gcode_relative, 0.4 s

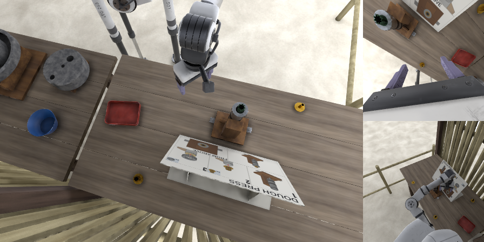R 645 217 312, -1 -1 -100, 45 -89 0, 85. Base. Camera 939 178 901, -29 -3 -96, 11 99 -6

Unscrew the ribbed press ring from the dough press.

G91 G1 X34.5 Y80.8 Z-15.5 A-0.3 B0.3 C10.4 S85.0
